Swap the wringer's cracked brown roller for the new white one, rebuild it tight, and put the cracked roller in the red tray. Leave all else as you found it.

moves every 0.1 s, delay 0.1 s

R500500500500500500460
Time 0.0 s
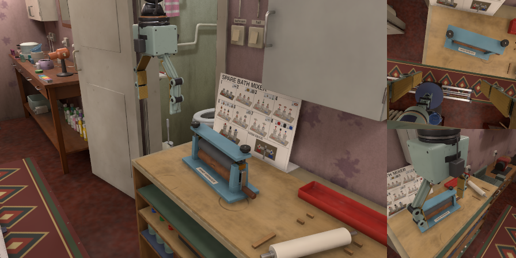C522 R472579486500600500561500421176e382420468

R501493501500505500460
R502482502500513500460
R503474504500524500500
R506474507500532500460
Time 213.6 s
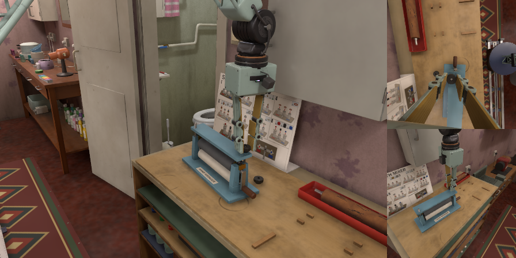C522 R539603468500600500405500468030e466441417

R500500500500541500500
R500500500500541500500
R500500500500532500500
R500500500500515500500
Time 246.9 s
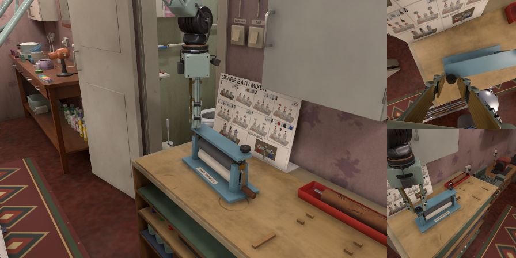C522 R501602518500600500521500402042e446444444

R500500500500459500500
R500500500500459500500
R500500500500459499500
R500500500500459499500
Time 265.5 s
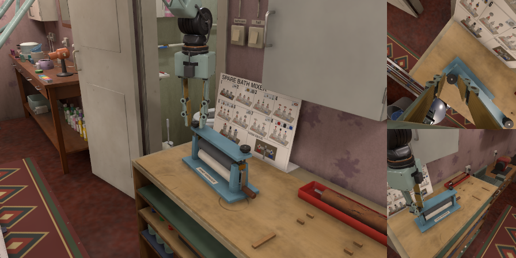C522 R501603519500600500595500469042e446445445

R500500500500459500500
R500500500500459500500
R500500500500459500500
R500500500500459500500
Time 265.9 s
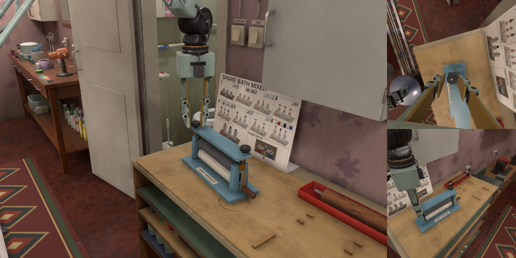C522 R501603519500600500593500538042e446445445

R500500500500459500500
R500500500500459500500
R500500500500459499500
R500500500500459499500
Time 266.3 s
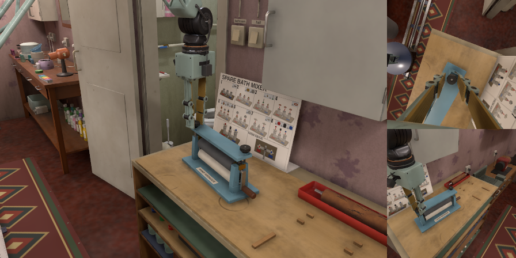C522 R501603519500600500554500584042e446445445

R500500500500459500500
R501500500500459500500
R500500500500459500500
R500500500500459500500
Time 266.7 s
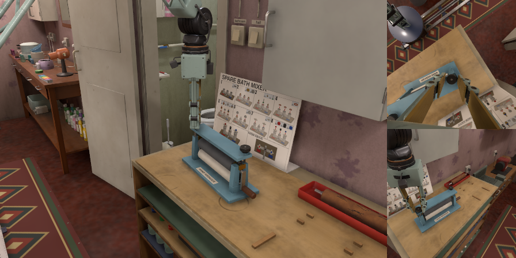C522 R501603518500600500495500600042e446444445

R500500500500464500500
R500500500500480500500
R500500500500494500500
hold
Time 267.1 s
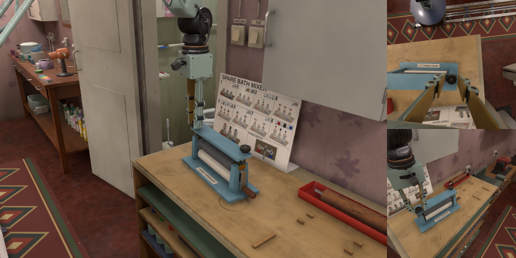C522 R501603518500600500462500593042e446444445

R500500500
hold
hold
R500500500
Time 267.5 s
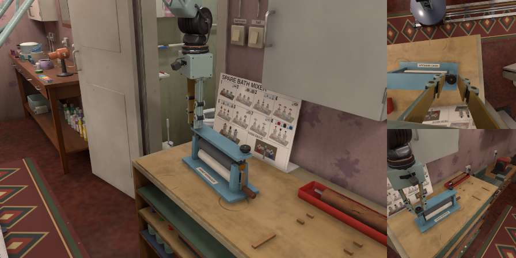C522 R501603518500600500462500593042e446444445

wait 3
R500500500500500500460
R500500500500500500460
R500500500500500500460
hold
R500500500500500500467
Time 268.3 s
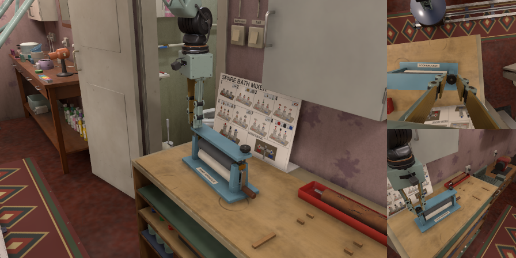C522 R501603519500600500463500593030e446444445

hold
R500500500500505500500
R500500500500520500500
R500500500500534500500
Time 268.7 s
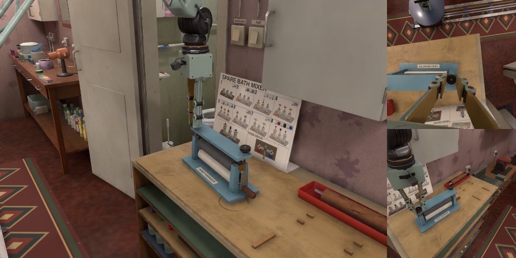C522 R501603519500600500475500597030e446444445

R500500500500541500500
R500500500500541500500
R500500500500541500500
R500500500500541500500
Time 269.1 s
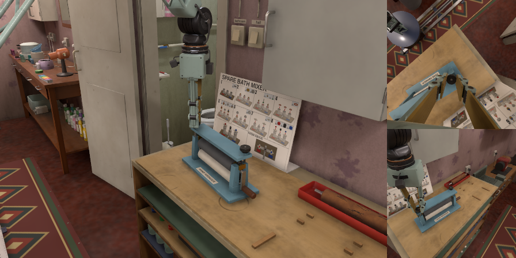C522 R501603519500600500535500594030e446445445

R500500499500541500500
R500500499500541500500
R499500499500541500500
R499500499500541500500
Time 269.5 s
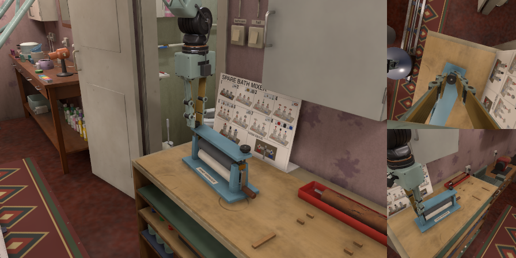C522 R502603519500600500582500557030e446445445

R499500499500541500500
R499500499500541500500
R499500499500541500500
R499500499500542500500
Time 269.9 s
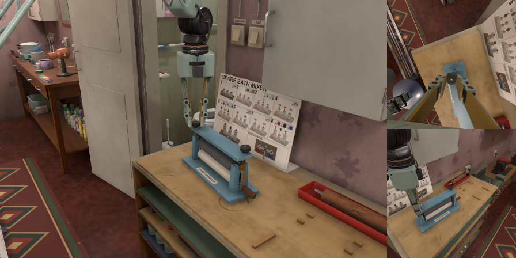C522 R502603519500600500600500506030e446445445

R499500499500542500500
R499500499500541500500
R499500499500541500500
R499500499500541500500
